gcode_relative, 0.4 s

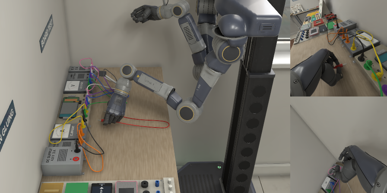R 435 -195 331, 89 19 -42, 21 -98 0, 10, tips 18 29 107, 18 65 108, 7 43 74, -10 40 66, -21 39 59. L 552 175 19, 41 -4 -91, -6 -100 2, 0, tips 17 -36 106, 18 -57 108, 7 -45 63, -10 -41 56, -22 -41 51. Base. Camera 432 1468 999, -3 -83 -55, -100 3 1

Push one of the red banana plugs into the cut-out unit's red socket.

T2 G91 G1 X6.0 Y8.7 Z60.1 A1.9 B13.0 C-14.1 S0.2
T2 M100 (index) 0.2 1.0 -0.6
T2 M100 (ring) -0.3 -1.2 -0.6
T2 M100 (little) -0.4 -1.0 0.2
